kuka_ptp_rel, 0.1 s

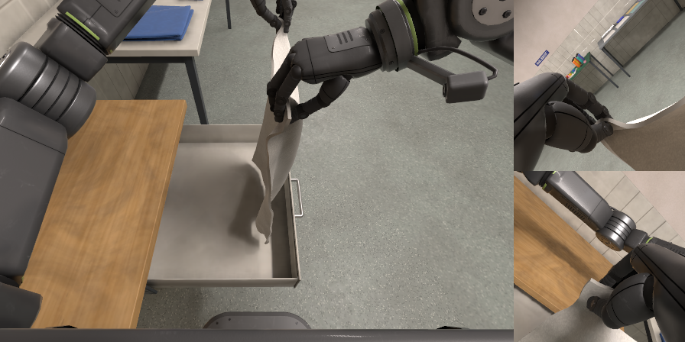R joints 92 56 -69 126 124 -52 -21, 361 -42 1114, -1 36 -93, -1 93 36, 0, tips 14 38 102, 13 50 105, 3 48 104, -11 43 102, -23 44 92. L joints 88 16 -60 61 113 -70 -47, 597 -42 1114, 5 -37 -93, -2 93 -37, 0, tips 16 -40 102, 20 -47 106, 3 -43 103, -10 -41 102, -23 -42 91. Torso joints 673. Base. Head 0 55. Camera 126 -1 1332, 57 0 -82, 0 -100 0

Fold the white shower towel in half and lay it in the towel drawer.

R: PTP_REL {A1 -0.35, A2 0.07, A3 -0.16, A4 0.05, A5 -0.21, A6 -0.19, A7 -0.41}
L: PTP_REL {A1 -0.42, A2 0.00, A3 -0.06, A4 0.25, A5 -0.20, A6 0.31, A7 -0.07}
